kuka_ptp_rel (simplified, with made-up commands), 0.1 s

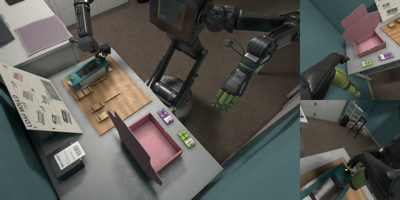R joints 93 36 -109 88 113 -105 -147, 404 -233 105, 0 -1 -100, -95 -31 1, 40, tips 15 19 124, 24 74 126, 7 74 125, -10 41 63, -22 39 58. L joints 59 112 -45 123 97 -62 19, 345 441 289, 0 0 -100, -100 0 0, 96, tips 15 12 123, 21 -106 124, 4 -106 125, -13 -107 122, -28 -104 102. Torso joints 418. Base. Camera 874 468 942, -43 -31 -85, -63 78 3

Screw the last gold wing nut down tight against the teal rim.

R: PTP_REL {A1 0.24, A2 1.02, A3 0.12, A4 1.11, A5 -0.09, A6 -0.04, A7 0.10}
R: GRIP(40.6)
